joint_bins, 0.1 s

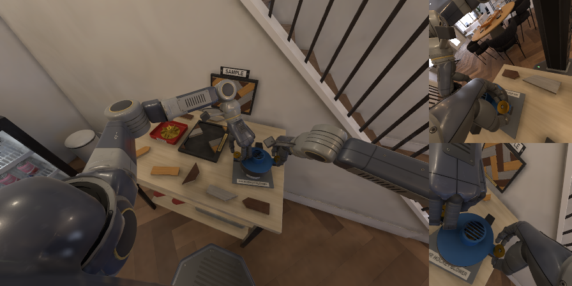R joints 38 95 -92 108 61 -68 63, 501 -85 114, 0 -1 -100, 97 22 0, 31, tips 14 23 125, 24 69 126, 6 70 126, -10 42 57, -22 41 51. L joints 29 88 -85 72 122 -86 -78, 468 64 115, -1 1 -100, 52 86 0, 30, tips 16 -23 125, 24 -68 125, 7 -69 125, -10 -43 56, -22 -42 51. Torso joints 494. Base. Head 20 47. Camera 109 27 555, 64 23 -73, 34 -94 0

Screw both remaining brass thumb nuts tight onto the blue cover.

133 134 123 122 155 149 84 84 128 128 128 128 128 128 128 128 128 128 128 130 128 128 129 138 130 125 143 122 148 158 82 128 128 128 128 128 128 128 128 128 128 129 131 128 129 130 127 128 128 128 128 128
